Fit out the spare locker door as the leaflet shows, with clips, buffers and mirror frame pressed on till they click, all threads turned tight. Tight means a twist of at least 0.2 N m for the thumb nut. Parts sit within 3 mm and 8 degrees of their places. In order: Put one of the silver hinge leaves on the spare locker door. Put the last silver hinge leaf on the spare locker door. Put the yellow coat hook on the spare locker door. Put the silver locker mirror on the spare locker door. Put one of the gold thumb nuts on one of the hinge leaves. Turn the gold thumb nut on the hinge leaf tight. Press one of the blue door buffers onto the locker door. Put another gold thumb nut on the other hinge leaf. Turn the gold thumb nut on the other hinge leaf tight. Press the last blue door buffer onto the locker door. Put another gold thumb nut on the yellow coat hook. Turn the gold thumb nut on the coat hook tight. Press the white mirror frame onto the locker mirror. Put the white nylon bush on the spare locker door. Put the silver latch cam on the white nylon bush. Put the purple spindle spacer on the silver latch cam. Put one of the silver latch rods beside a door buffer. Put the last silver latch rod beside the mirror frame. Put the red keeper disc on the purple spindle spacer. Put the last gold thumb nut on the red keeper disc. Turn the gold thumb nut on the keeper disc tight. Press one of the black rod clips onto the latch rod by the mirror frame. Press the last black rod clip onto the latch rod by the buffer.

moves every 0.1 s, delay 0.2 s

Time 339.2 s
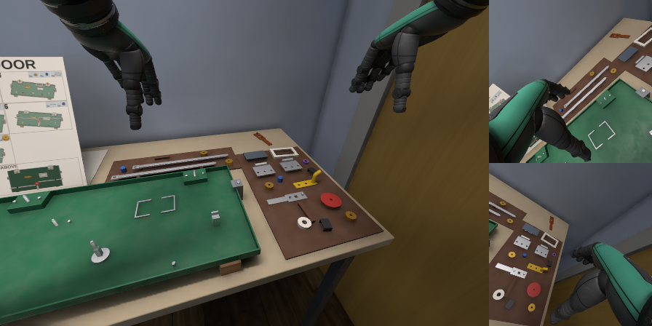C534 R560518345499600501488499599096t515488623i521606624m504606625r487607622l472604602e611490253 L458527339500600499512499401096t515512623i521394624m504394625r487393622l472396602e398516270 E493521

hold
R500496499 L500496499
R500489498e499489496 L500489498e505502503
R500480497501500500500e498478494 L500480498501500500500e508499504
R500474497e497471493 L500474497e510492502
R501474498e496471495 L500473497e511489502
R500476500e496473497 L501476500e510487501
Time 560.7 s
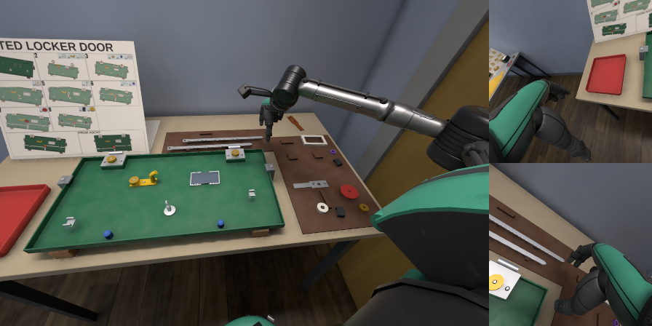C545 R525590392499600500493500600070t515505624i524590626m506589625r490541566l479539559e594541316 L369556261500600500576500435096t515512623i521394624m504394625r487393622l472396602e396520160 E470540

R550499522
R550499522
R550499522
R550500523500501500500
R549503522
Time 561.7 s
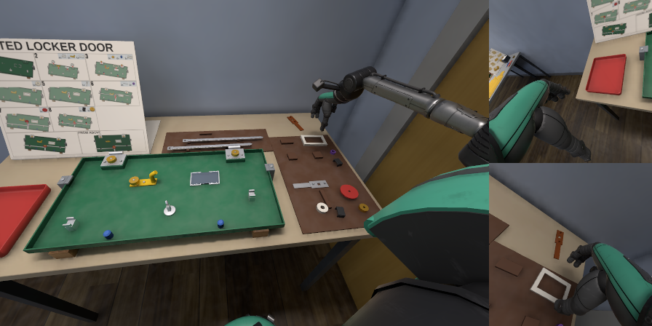C545 R575597415499600499495500600070t515505624i524589626m506589625r490541566l479539559e602538310 L369556261500600500576500435096t515512623i521394624m504394625r487393622l472396602e396520160 E470540

R500515500e498501501
hold
hold
hold
R499506500
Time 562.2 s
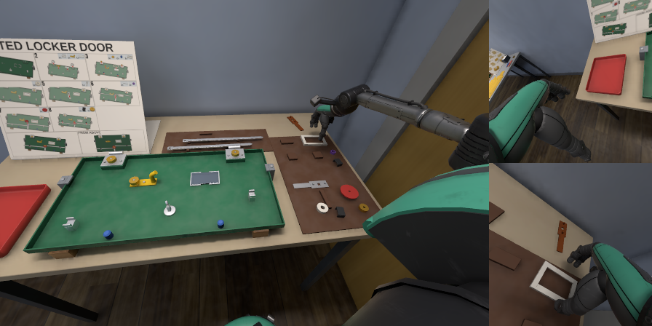C545 R577606416500600500496500600070t515505624i524589626m506589625r490541566l479539559e600540311 L369556261500600500576500435096t515512623i521394624m504394625r487393622l472396602e396520160 E470540

R499513500
R500517499500501501500
R500516499
R499514500
R500511500
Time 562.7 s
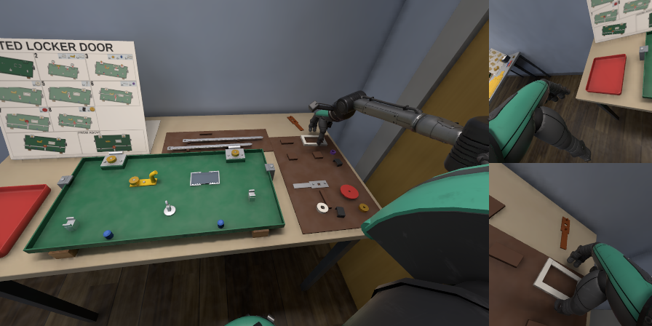C545 R576612416499600500496500600070t515505624i524589626m506589625r490541566l479539559e599542312 L369556261500600500576500435096t515512623i521394624m504394625r487393622l472396602e396520160 E470540

hold
R500501500
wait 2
Rt500505500i500496500m500495500
hold
Ri500496500m500495500
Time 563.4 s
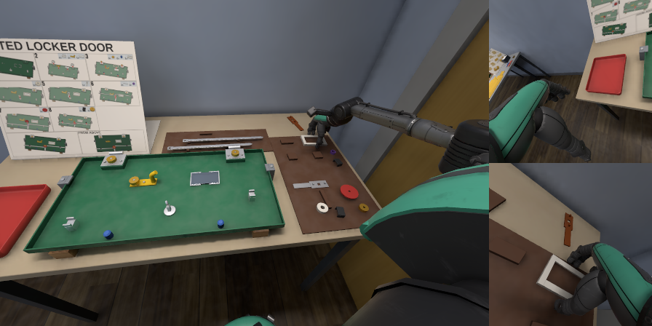C545 R576616416499600500497500600069t515505624i524589626m506589625r490541566l479539559e598543313 L369556261500600500576500435096t515512623i521394624m504394625r487393622l472396602e396520160 E470540

Rt500504500i500496500m500495500
Rt500504500i500496500m500495500
Rt500504500i500496500m500499500
R500500500t500499500i500495500m500501500
R500501500t500502500i500499500m500499500
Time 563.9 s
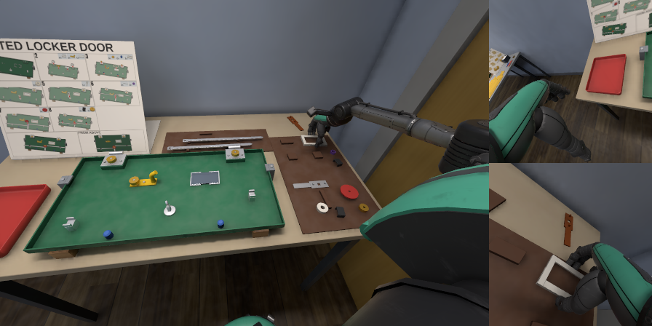C545 R576616416499600500496500600057t515510624i524583626m506582625r490541566l479539559e598543313 L369556261500600500576500435096t515512623i521394624m504394625r487393622l472396602e396520160 E470540

Rt500507500i499498500m500496500r500500499l500500499
R500502500t501512499i499497499m500494499r500500497l501500497
Rt501513499i499495499
Ri500494500m500493499r500500497l501501497
Ri500494500r500500497
Rl500500498
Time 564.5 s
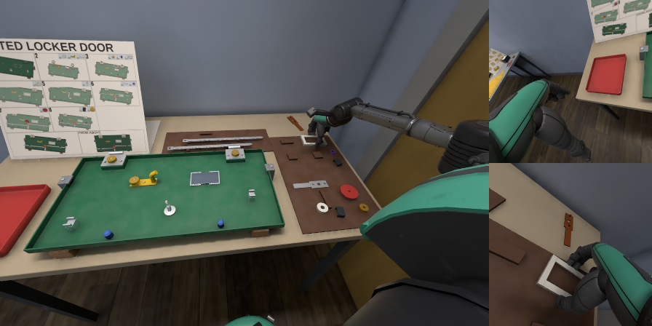C545 R576616416499600501496499600055t515511624i523582625m506582625r490540563l479539557e598544313 L369556261500600500576500435096t515512623i521394624m504394625r487393622l472396602e396520160 E470540

Rr500500497l500500498
hold
Rr500501497l500501498
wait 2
R500492500r499501499l500501499
R500482499
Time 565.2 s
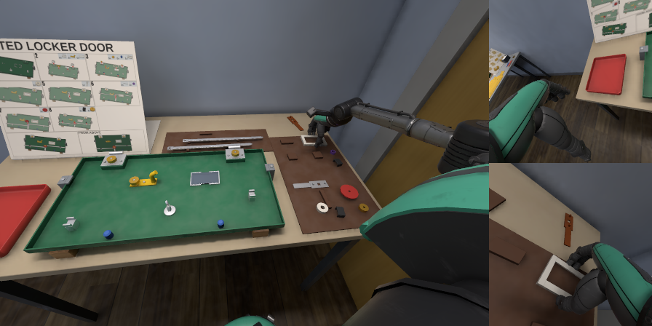C545 R576616416499600501496499600055t515511624i524581625m506581625r490541557l479540552e598544313 L369556261500600500576500435096t515512623i521394624m504394625r487393622l472396602e396520160 E470540

R500469500
R499459499r500501499l500501499
R494454496499499500500
R488455493
R476468486500499500500
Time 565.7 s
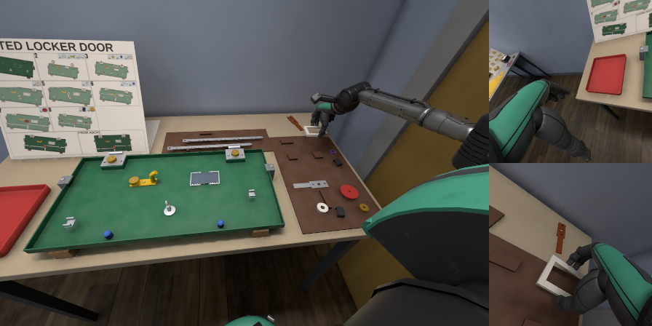C545 R576602415499600501496499600055t515511624i524581625m506581625r490542556l478542551e600540311 L369556261500600500576500435096t515512623i521394624m504394625r487393622l472396602e396520160 E470540

R464482479500499500500
R458492475
R456497473499499500500
R456500473499498500500
R455501473
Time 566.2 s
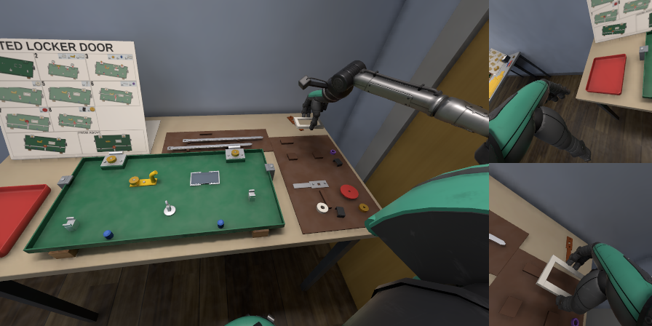C545 R559589405499600501495499600055t515511624i524581625m506581625r490543556l478542551e604535307 L369556261500600500576500435096t515512623i521394624m504394625r487393622l472396602e396520160 E470540

R455501474
R456500474499499500500
R456500473
R456500473500499500500e489505511
R456499474500498501500
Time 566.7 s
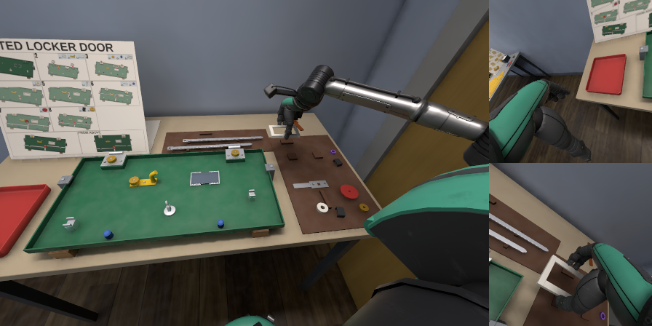C545 R535590391500600500493500600055t515511624i524581625m506581625r490543556l478542551e602537309 L369556261500600500576500435096t515512623i521394624m504394625r487393622l472396602e396520160 E470540

R455499474
R456500473499499500500
R456500473
R456500474500499500500
R456500474
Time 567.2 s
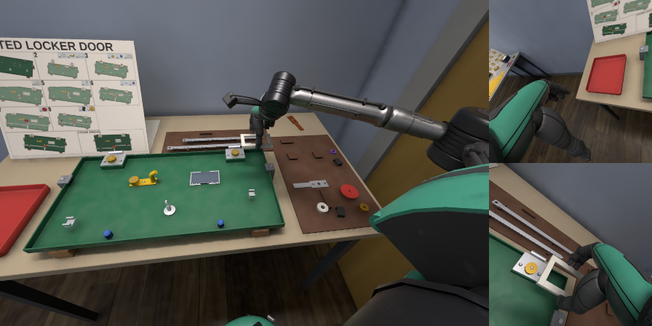C545 R511589376499600500491500600055t515511624i524581625m506581625r490543556l478542551e594541316 L369556261500600500576500435096t515512623i521394624m504394625r487393622l472396602e396520160 E470540

R456500473499498500500
R456500474e465509515
R456503474500499500500
R459509475500499500500
R469522481
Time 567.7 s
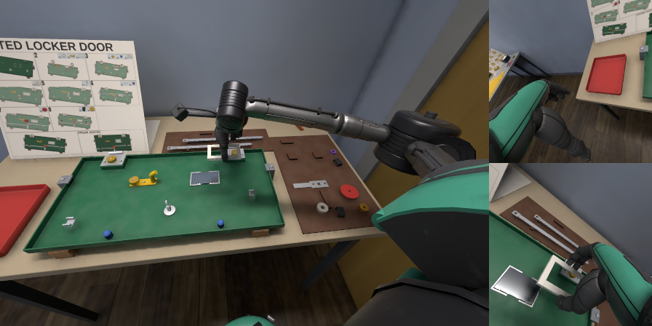C545 R487590362499600499489501599055t515511624i524581625m506581625r490543556l478542551e578548325 L369556261500600500576500435096t515512623i521394624m504394625r487393622l472396602e396520160 E470540

R481532488500499500500
R491532494
R498525498
R501514500
hold
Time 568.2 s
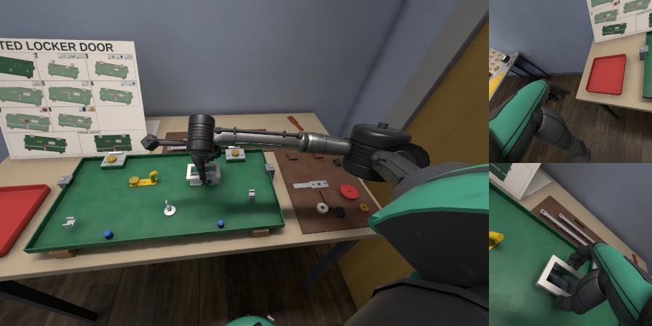C545 R475603355499600499487501599055t515511624i524581625m506581625r490543556l478542551e565556326 L369556261500600500576500435096t515512623i521394624m504394625r487393622l472396602e396520160 E470540

hold
hold
R500503500500499501500
R500505500501499501500e502498500
R501505500
R501503501
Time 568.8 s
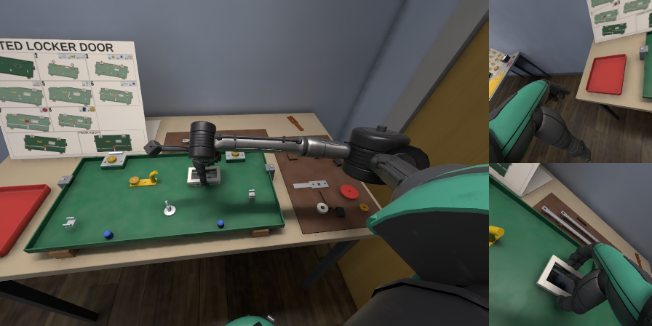C545 R475606355498600499487501599055t515511624i524581625m506581625r490543556l478542551e565558326 L369556261500600500576500435096t515512623i521394624m504394625r487393622l472396602e396520160 E470540

R500504500
R500504500
hold
hold
hold
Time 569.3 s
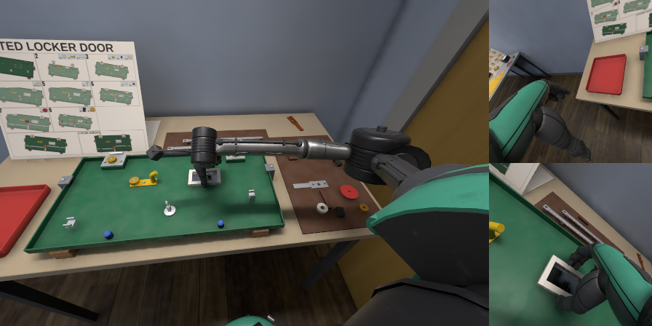C545 R475608355498600500486500599055t515511624i524581625m506581625r490543556l478542551e566558326 L369556261500600500576500435096t515512623i521394624m504394625r487393622l472396602e396520160 E470540

R500501501
hold
R499501501
R499501500
R499501499
R499501498
R500501498
R501501498
R502501498
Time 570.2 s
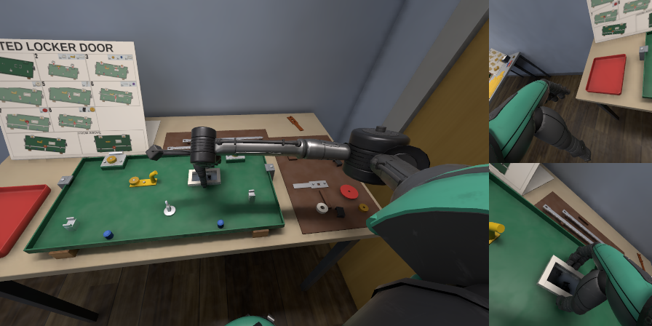C545 R475608355498600500487500599055t515511624i524581625m506581625r490543556l478542551e565558326 L369556261500600500576500435096t515512623i521394624m504394625r487393622l472396602e396520160 E470540

R501500500
R501500501
R500500501
R499499501
R499499500t499512499
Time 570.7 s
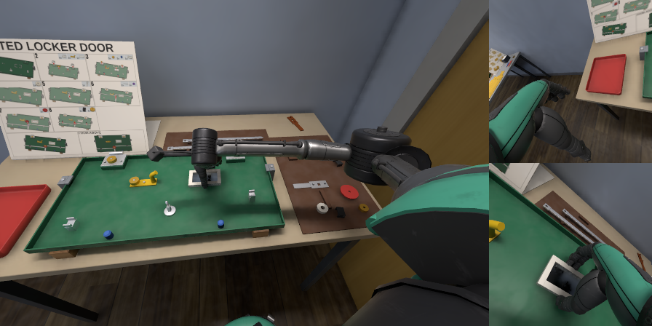C545 R475608355498600500486500599055t515511624i524581625m506581625r490543556l478542551e566558326 L369556261500600500576500435096t515512623i521394624m504394625r487393622l472396602e396520160 E470540

hold
hold
Rt500506500i500497500m500497500
R500499500t501500500i500499500m500499500
R500498500t500499500i500501500m500501500
R500497500t500499500i500502500m500502500
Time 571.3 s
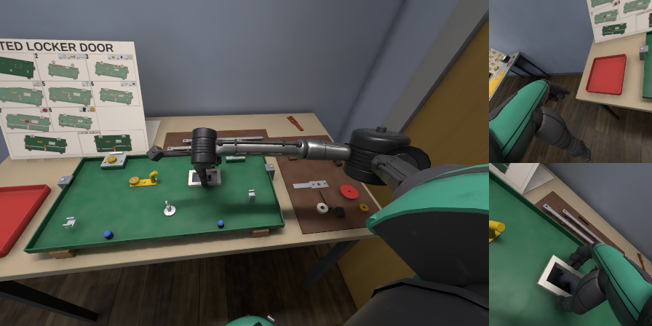C545 R475608355498600500487500599055t514511624i524581625m506581626r490543556l478542551e566558326 L369556261500600500576500435096t515512623i521394624m504394625r487393622l472396602e396520160 E470540

R500492500t500499500i500503500m500503500
R500488500t500498500i500503500m500503500
R500492500t500498500i500503500m500503500r500499502l500499501
R500497500r500500504l500499503
Rr500499503l501498506
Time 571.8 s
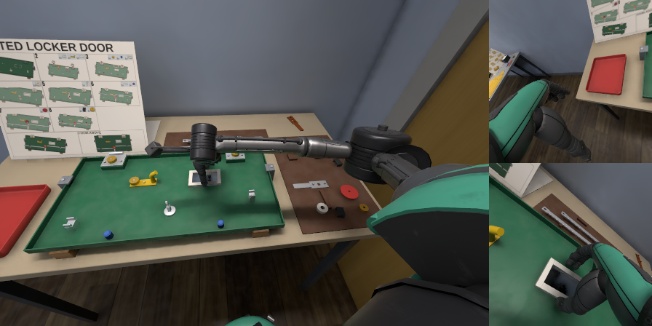C545 R475605355498600500487500599061t515508624i524584626m506585626r490543556l478542551e566557326 L369556261500600500576500435096t515512623i521394624m504394625r487393622l472396602e396520160 E470540

Rr500498506l501499503
Rt500503500i500498500m500497500r500498507l501498506
R500499500500500499500t500508500i500492500m500491500
Rt500512500i500489500m500488500
Rt500511500i500488500m500487500
